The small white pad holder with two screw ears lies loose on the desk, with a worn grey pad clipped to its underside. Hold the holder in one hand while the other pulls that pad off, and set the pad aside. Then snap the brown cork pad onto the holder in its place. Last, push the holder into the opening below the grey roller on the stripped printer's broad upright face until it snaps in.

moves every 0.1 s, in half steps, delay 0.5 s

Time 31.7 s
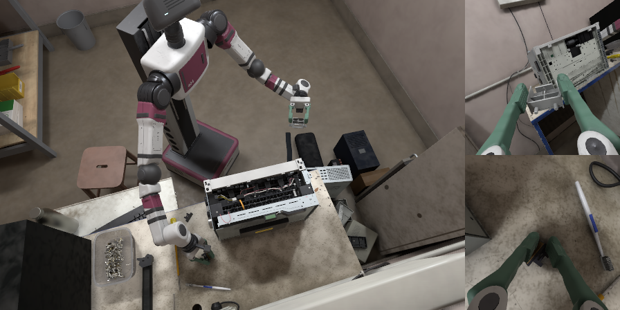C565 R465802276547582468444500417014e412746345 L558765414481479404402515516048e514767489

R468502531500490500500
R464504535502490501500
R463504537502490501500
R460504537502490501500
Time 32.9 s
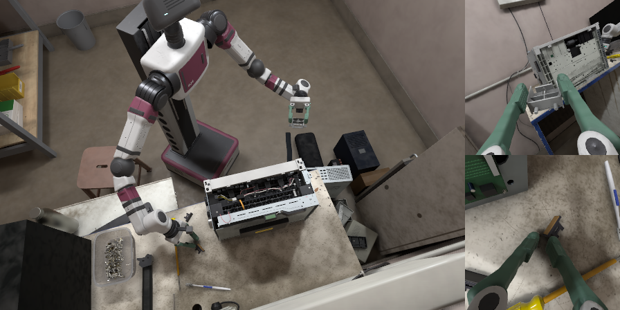C565 R449802293553582478461500408014e386744352 L558765414481479404402515516048e514767489

R500498500500498500540
hold
hold
hold
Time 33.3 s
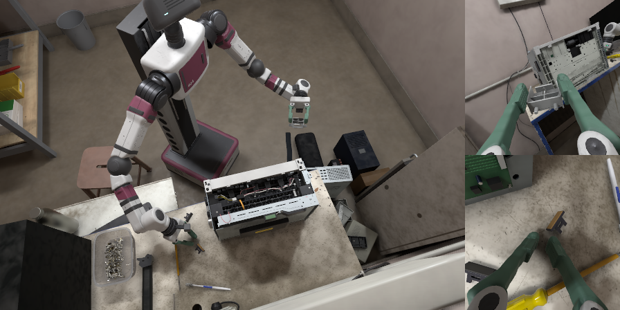C565 R447802294553582478462500408014e383743353 L558765414481479404402515516048e514767489

hold
hold
hold
hold
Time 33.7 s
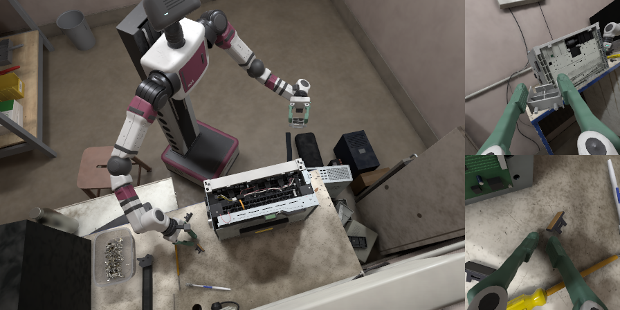C565 R447801294553582479463500407017e384743353 L558765414481479404402515516048e514767489

hold
R499494502
R499484502500502500500
R500472500503504500500
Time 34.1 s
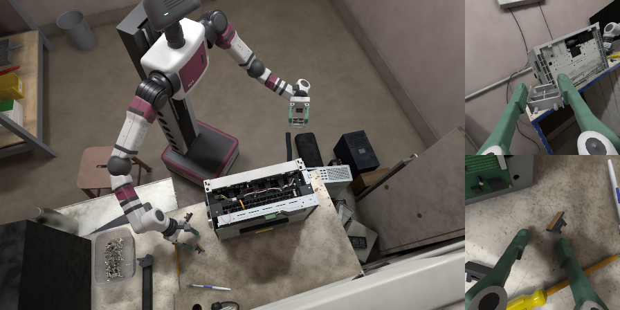C565 R447801294553582479463500407050e384743353 L558765414481479404402515516048e514767489

R501464498507510501500
R503464497516526500500
R504466495526542501500
R504470495530552502500
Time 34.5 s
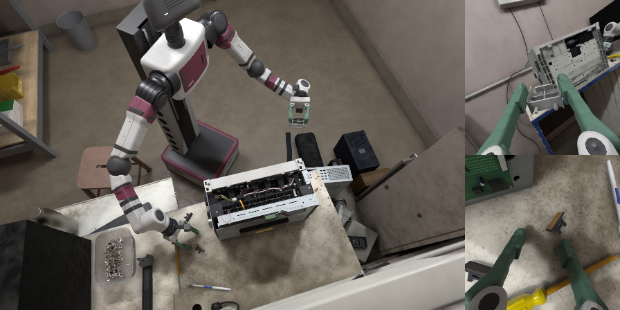C565 R447801294553582478462500407054e383742353 L558765414481479404402515516048e514767489

R503474497530558502500
R498480499528560501500
R496488502527562502500
R496492502527564502500
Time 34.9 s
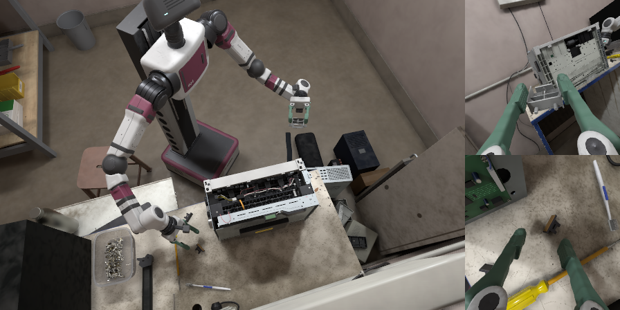C565 R448793294550584478449508414054e382736351 L558765414481479404402515516048e514767489

R496496502526566504500
R496500505523566507500
R498502506522566508500
R499506507522568508500
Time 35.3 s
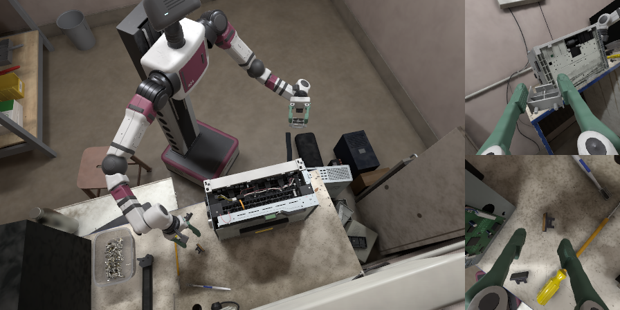C565 R448788293539589478418523448054e385731348 L558765414481479404402515516048e514767489

R499508510521566510500
R498512511519566511500
R498514511518566513500
R495516512515560516500
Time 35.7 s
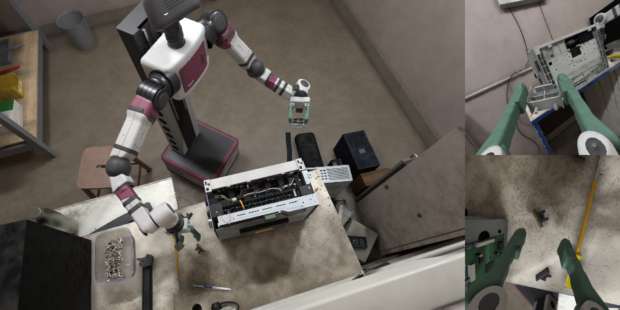C565 R447788294524595479403525498054e389730346 L558765414481479404402515516048e514767489

R494514510513554516500
R495510509508540512500
R498506506505524507500
R499504504502512504500
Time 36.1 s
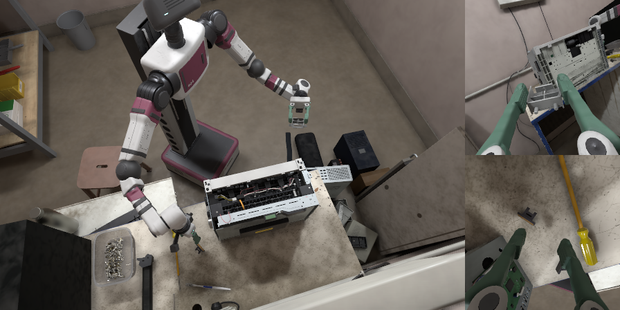C565 R446790296508599486414514549054e397734344 L558765414481479404402515516048e514767489

R499500502
hold
hold
R511500491500496497500
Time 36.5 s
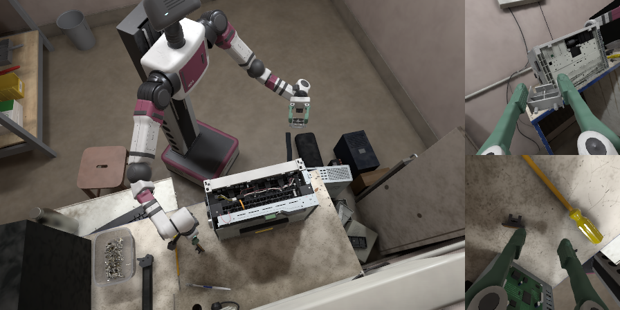C565 R446793298494600494436501577054e405737343 L558765414481479404402515516048e514767489

R520500480500492494500
R528504471500488494500
R530508468500486494500
R530512468500488494500
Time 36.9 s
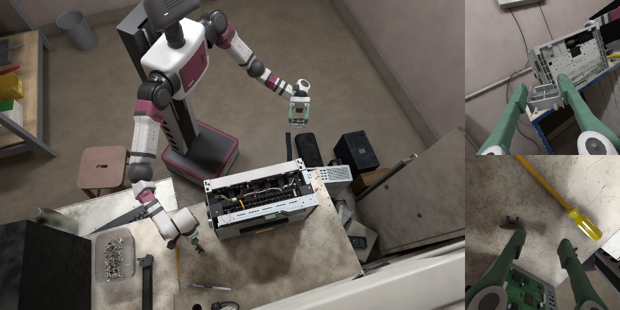C565 R445793298493600495439500579054e406738343 L558765414481479404402515516048e514767489

R526512473500488494500
R520514480498492496500
R510518488497496497500
R505518494498498499500
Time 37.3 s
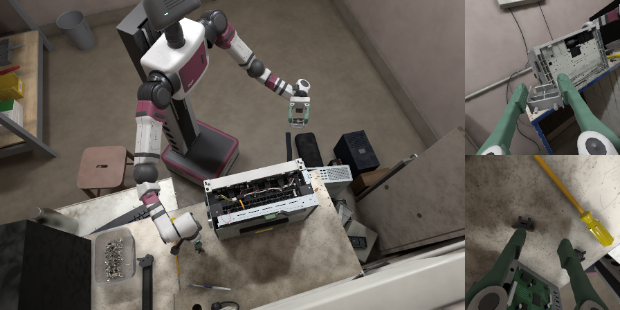C565 R450794293497600495433502575054e411738342 L558765414481479404402515516048e514767489

R501516498
R500514500
R500512500
R501506498
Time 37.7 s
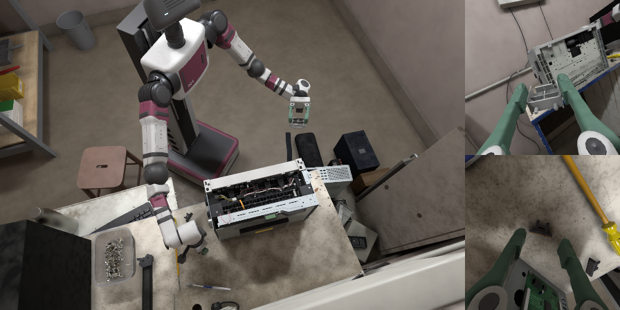C565 R455796289500600495429504570054e422736341 L558765414481479404402515516048e514767489

hold
hold
R499500502500500500476
hold
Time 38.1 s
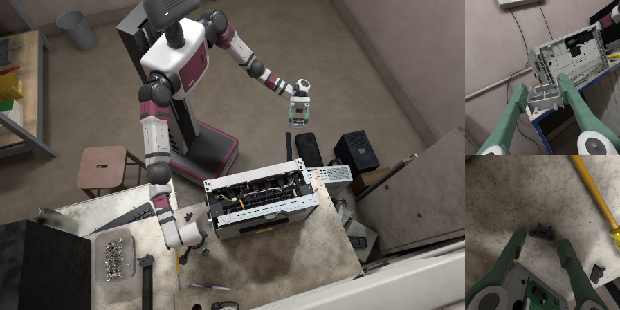C565 R455800288501600494428504569054e424736341 L558765414481479404402515516048e514767489

hold
hold
hold
hold
hold
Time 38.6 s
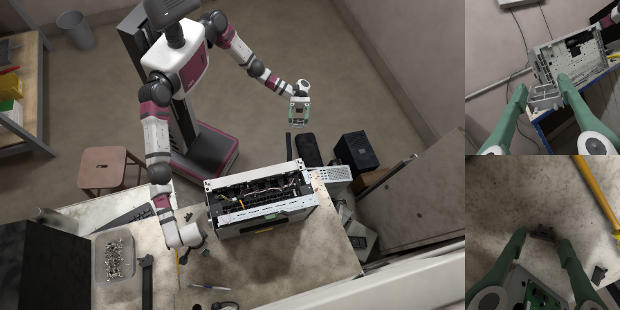C565 R455801288501600494428505569054e424737341 L558765414481479404402515516048e514767489

hold
hold
hold
hold
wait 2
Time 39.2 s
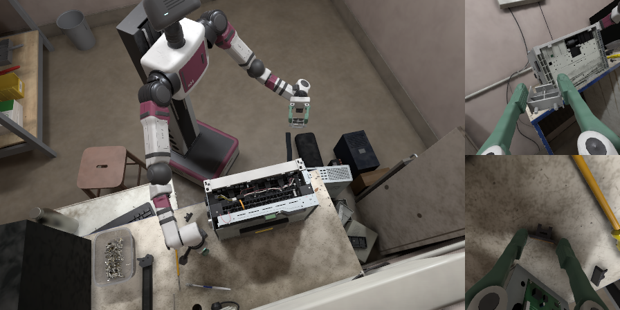C565 R455801288501600494428505569046e424737341 L558765414481479404402515516048e514767489

hold
R500498500
R500492500
R500482500
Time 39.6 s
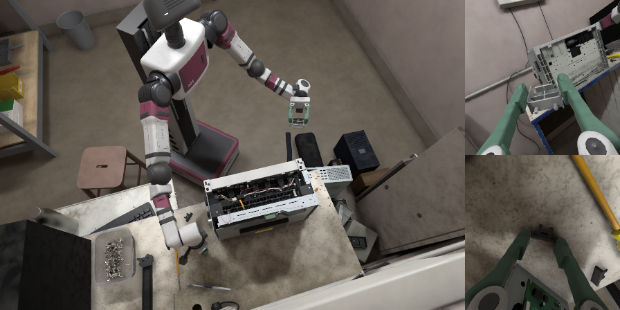C565 R455801288501600494428505569041e424737341 L558765414481479404402515516048e514767489

R500468497498498499500
R501450493497494497500
R507428480494484492500
R513408466489470488500
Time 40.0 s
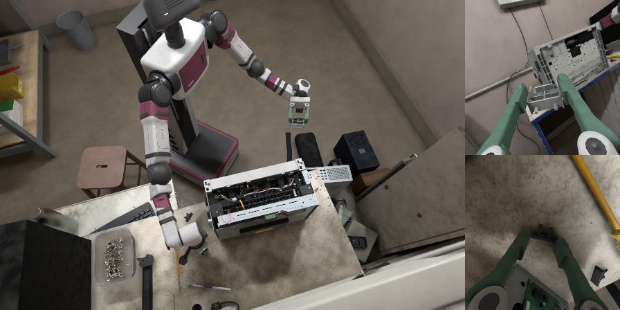C565 R455801288501600494428505569040e424737341 L558765414481479404402515516048e514767489

R518394460483460486500
R524388460479456485500
R533388468476452485500
R542390478474448488500
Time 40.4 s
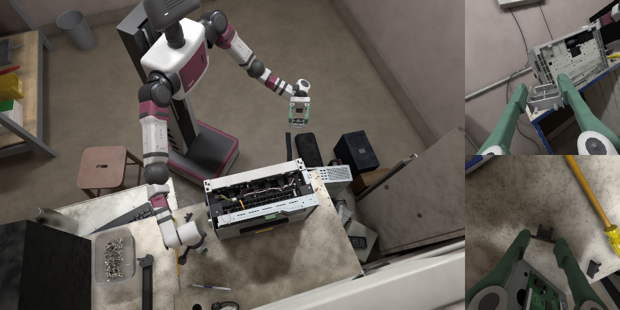C565 R455794287502600493427506568040e422735341 L558765414481479404402515516048e514767489

R556396493471446491500
R571404506471446494500
R582416521471446496500
R590428533472448499500
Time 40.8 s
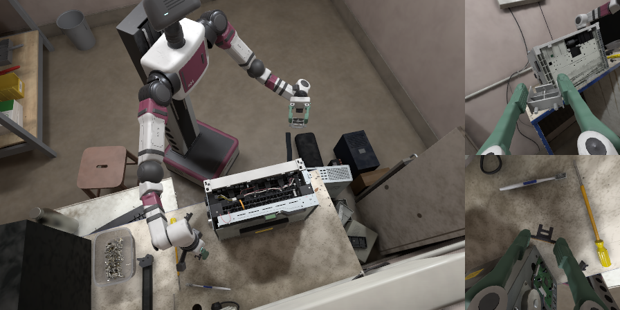C565 R459771279515597484412521543040e420724338 L558765414481479404402515516048e514767489

R596440545474450499500
R596448554476450500500
R594456562477452502500
R593462570480454501500
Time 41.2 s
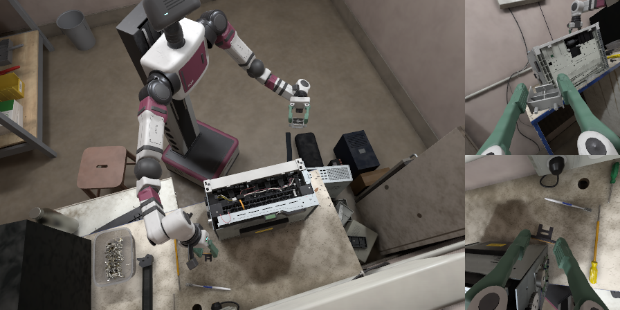C565 R469751276530592474405532505040e421717337 L558765414481479404402515516048e514767489

R589468577482456503500
R586472582483454504500
R582478589485454503500
R578482593486454504500
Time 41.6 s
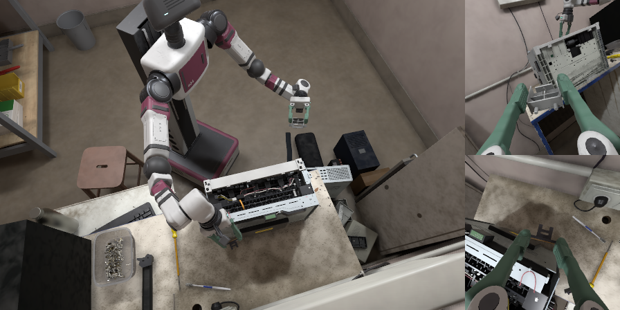C565 R492734286542585470414527457040e430716338 L558765414481479404402515516048e514767489

R572488597486452504500
R569492601488450505500
R562498606489448506500
R558504608491446508500
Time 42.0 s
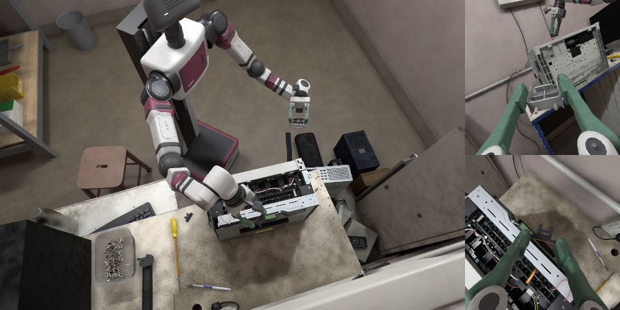C565 R512727303550582473434516426040e442716341 L558765414481479404402515516048e514767489

R554508609491444508500
R549512611491442508500
R547518611489440506500
R544522612488440508500
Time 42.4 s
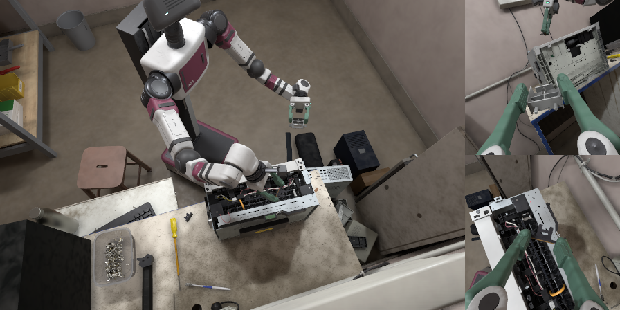C565 R529724324555582484465505406040e455718346 L558765414481479404402515516048e514767489

R539528611488438508500
R537532611486436507500
R534542608486434507500
R528548606485434505500
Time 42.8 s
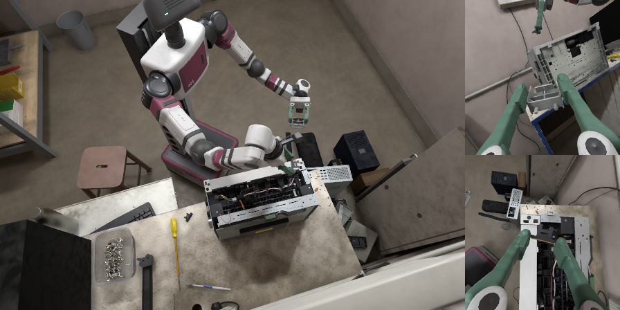C565 R541726349553585501508496400040e467719355 L558765414481479404402515516048e514767489

R520558602485432505500
R516566598485432505500
R508570589488434505500
R503566574489442504500
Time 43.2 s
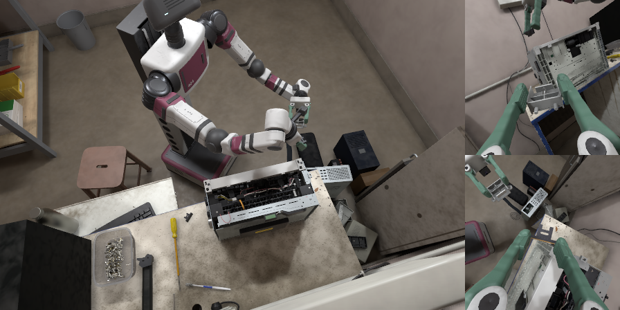C565 R550732373544588515553488416040e478720368 L558765414481479404402515516048e514767489

R501554545493464502500
R501538520497486500500
R502524504500496500500
R503514500
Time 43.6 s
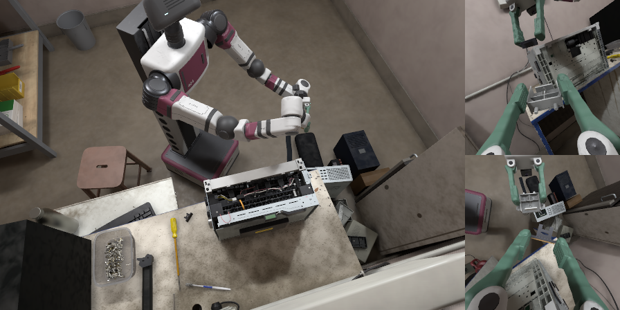C565 R555743394531592523585484450040e486721382 L558765414481479404402515516048e514767489

R502506501
hold
hold
hold
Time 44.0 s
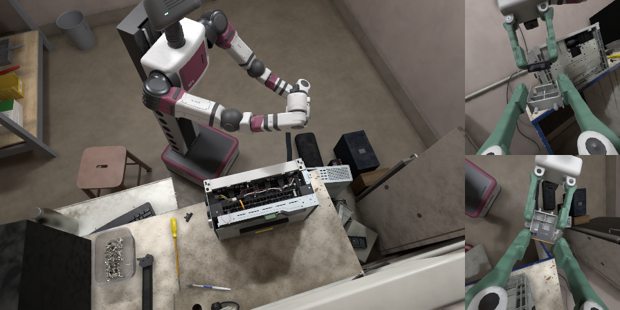C565 R556757408519595526597485484040e488724389 L558765414481479404402515516048e514767489

R500506500503500503500
R502512501505498504500
R502514501505498504500
R502512501505500504500
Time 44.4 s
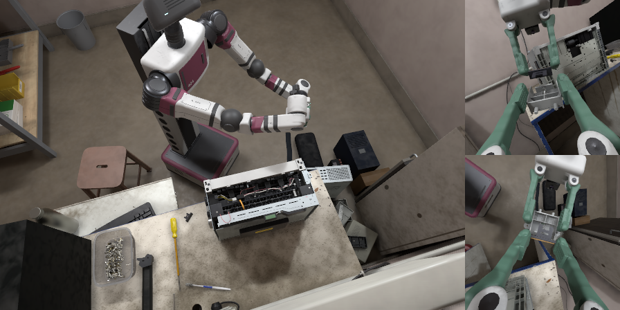C565 R556759408519595526598485484040e488725390 L558765414481479404402515516048e514767489

R503510500504500501500
R501508498
R500510500
R500508500500498500500
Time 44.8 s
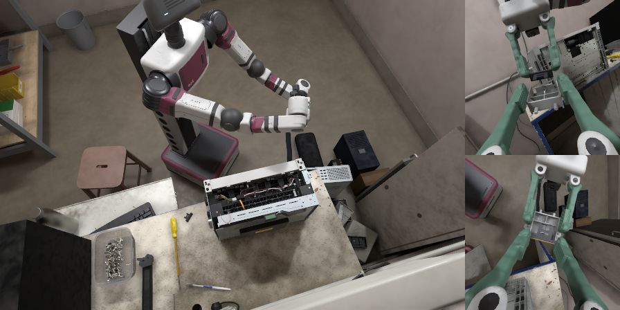C565 R556761408517594528598487485040e489723390 L558765414481479404402515516048e514767489

hold
hold
R500500500499500502510
R500500500500500500508
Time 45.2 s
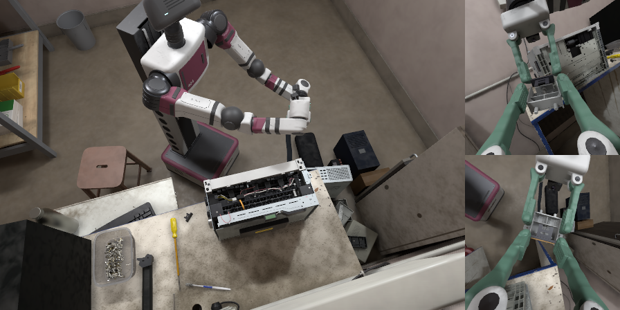C565 R557763408516594530598489484040e489722390 L558765414481479404402515516048e514767489

hold
hold
hold
hold
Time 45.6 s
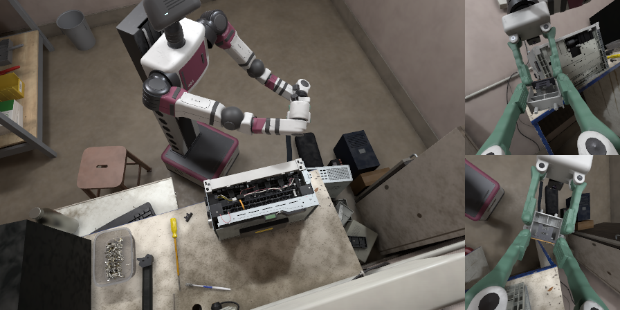C565 R557764408516594531598489485040e489722390 L558765414481479404402515516048e514767489

hold
R498498493
R496496486
R496494480
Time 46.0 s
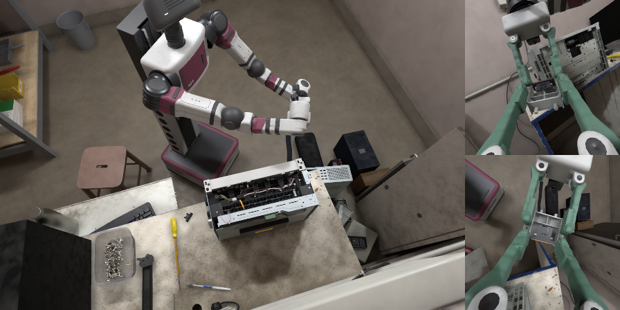C565 R557764408516594531598489485046e489721390 L558765414481479404402515516048e514767489

R496494480
hold
hold
hold
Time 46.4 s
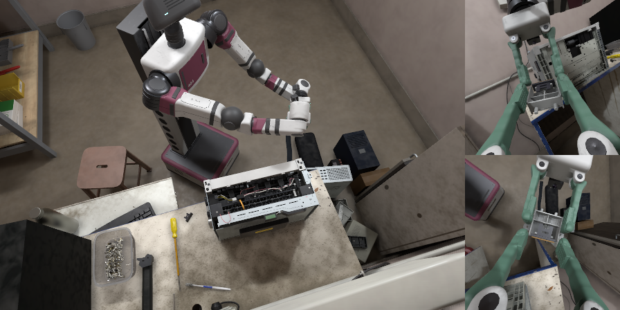C565 R557764407516594531598488485048e489721390 L558765414481479404402515516048e514767489

hold
R500504500498502499464
R501510498
R503514500498502496500
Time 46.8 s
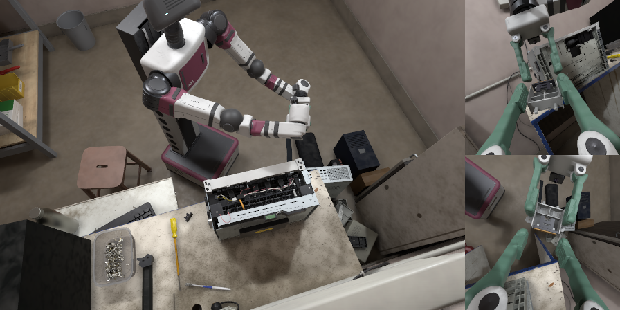C565 R556763404515594531598489485048e488721388 L558765414481479404402515516048e514767489

R502514501498502496500
R502510501497502497500
R502506501
R500504506
R499504507
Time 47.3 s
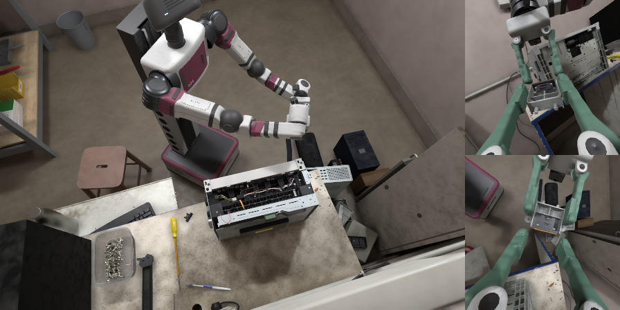C565 R556764404516594530598488485048e488723388 L558765414481479404402515516048e514767489

R501502508
R502502510
R502502513501500498500
R503502515
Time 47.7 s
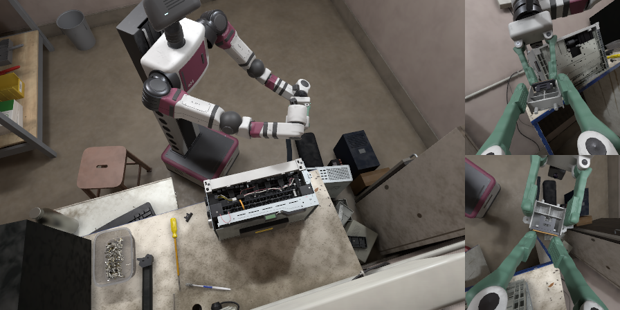C565 R557767404519594528598485484018e487726388 L558765414481479404402515516048e514767489

R503504515
R503504518
R503504518
R503504518
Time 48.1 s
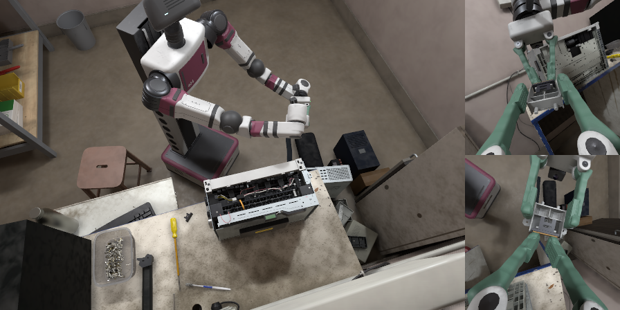C565 R557767406519594528598485483012e488726389 L558765414481479404402515516048e514767489

R503502518
R503502518
hold
R501504517
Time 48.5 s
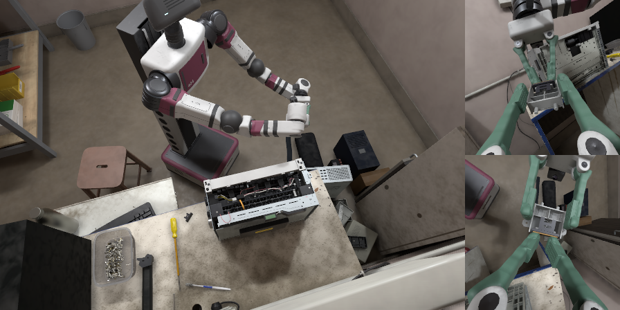C565 R558768407519594528597485483012e488727390 L559766415481479404402515516048e514767490

hold
hold
R499500510503500500540
R497498500503500500540
R495492485501498498540
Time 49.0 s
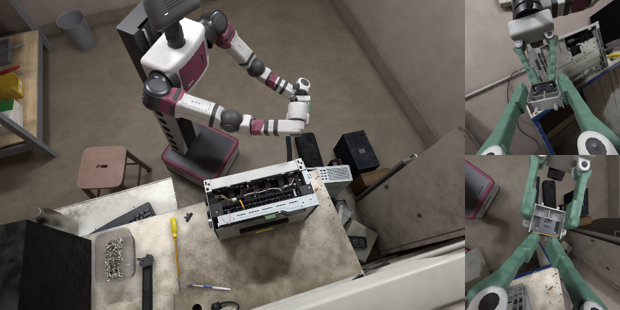C565 R558768408519594527597485483012e488726390 L559766416482480404402515515048e514767490

R492482475503500500540 L496494489
R488456477510502498540 L503486490500498503500
R488428487521504494540 L510474488502496507500
R482404503538506490500 L516452482501496511500
R473386516550506488500 L522432474500494516500
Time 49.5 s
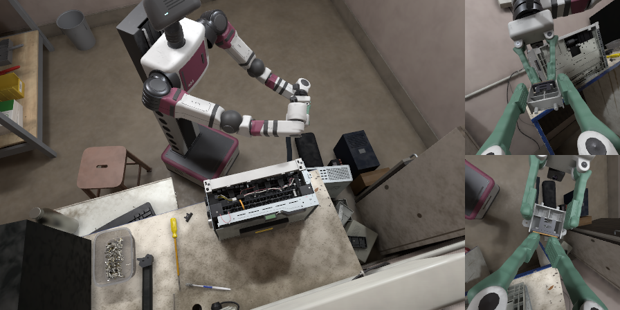C565 R557767407519594528597485483013e488727390 L559765415481479404402515516048e514767490

R464380527558504484500 L522414466498492517500
R458382533563502483500 L517402462497492519500
R455388537565502482500 L510390464496494517500
R452392538567502484500 L503384469494496516500
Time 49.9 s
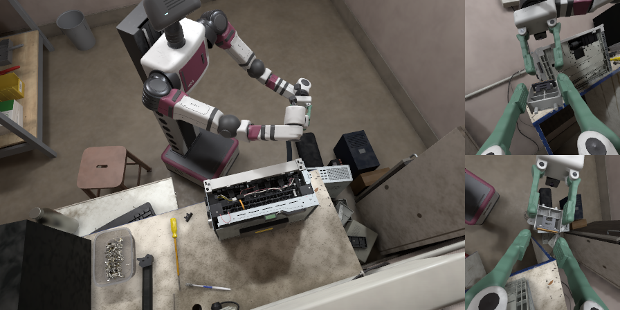C565 R555755403523589538596484479045e486726384 L560761412484479404402511514048e514767489

R450400531567502486500 L495380475491498516500
R449406525566502488500 L489378482490500515500
R449416514564500487500 L481378489488500514500
R449424501563500488500 L471378494488502514500
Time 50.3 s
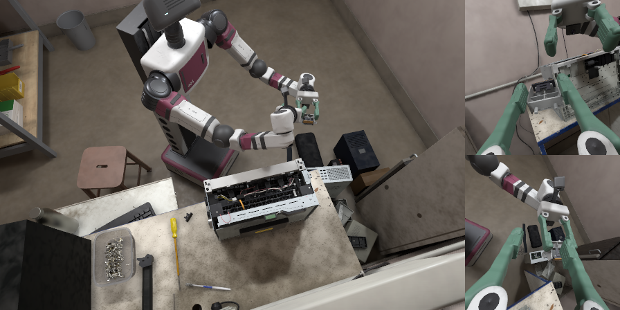C565 R548733408533566567594483470062e481730376 L564744405490477403401500510048e517764486

R452432488562502493500 L462380499487504512500
R456438478562502493500 L452384501485506511500
R461440469562502493500 L442390503485508511500
R465440462563502494500 L432394502484510510500
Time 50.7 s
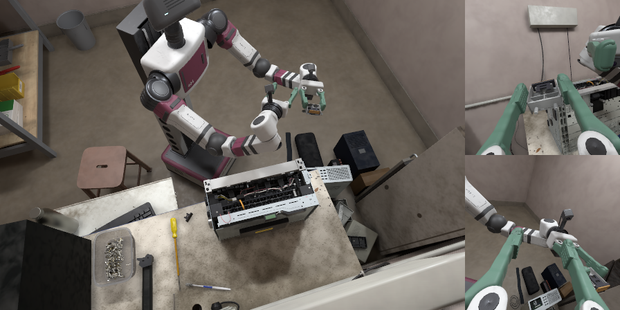C565 R536708415541518589591490460062e475740373 L563714399495470405401487509048e521758481

R470440455561502494500 L424400503482510508500
R476438451561502494500 L416406502481512510500
R479436448559502493500 L411414502481514510500
R482438450555502494500 L412422504481514507500
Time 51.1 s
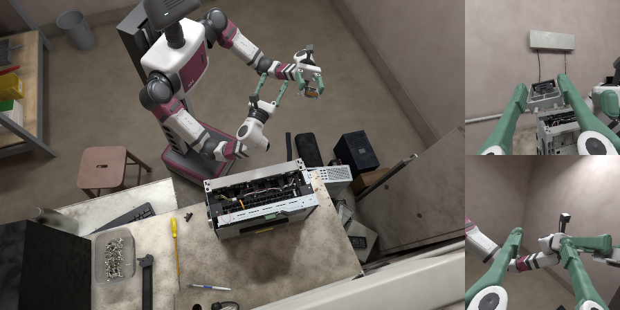C565 R526694412542475587590503457062e467752373 L554688399495460408403480514048e524752478

R492450467541500496500 L435444505486510504500
R500464484525500498500 L461468506492506503500
R507476498 L483486504496504502500
R506486505
